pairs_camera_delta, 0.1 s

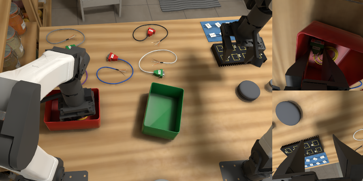R 336 -102 791, -12 46 88, -99 -2 -12, 75. L -216 87 735, 1 62 79, -18 -77 61, 32. Camera 719, 9 -50 -86

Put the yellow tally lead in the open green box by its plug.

L: rotation rx=-0.1 ry=+0.0 rz=+0.0
